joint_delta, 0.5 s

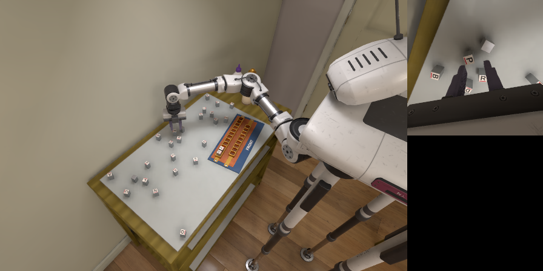R joints 28 102 -94 83 103 -88 96, 806 135 77, 0 0 -100, -67 -74 0, 33. Torso joints 688. Base. Camera 191 680 967, 40 -51 -76, -78 -63 1

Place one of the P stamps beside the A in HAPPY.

R483490495470487502467500 B500500500
